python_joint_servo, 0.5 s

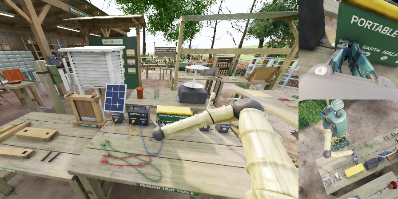R joints 103 42 53 119 16 83 119, 818 -232 73, 87 -32 -37, -34 -94 0, 13. Torso joints 596. Head -10 26. Camera 141 -16 655, 89 -15 -44, -17 -99 0
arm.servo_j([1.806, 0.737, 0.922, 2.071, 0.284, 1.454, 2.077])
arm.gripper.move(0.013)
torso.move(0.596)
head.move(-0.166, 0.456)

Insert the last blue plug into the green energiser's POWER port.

arm.servo_j([1.804, 0.735, 0.923, 2.074, 0.284, 1.469, 2.083])
arm.gripper.move(0.028)
head.move(-0.163, 0.456)
